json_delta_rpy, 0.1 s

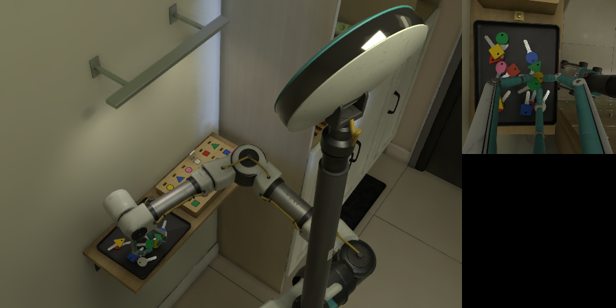R 550 107 33, 4 -31 -95, -98 18 -10, 26, tips 0 -20 200, 14 8 199, -18 12 200. Base. Camera -318 538 1514, 51 -43 -74, -62 -78 3

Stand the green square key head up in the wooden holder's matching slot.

{"arm": {"position": {"x": 0.0, "y": 0.0, "z": 4.5}, "grip": 0.06}}
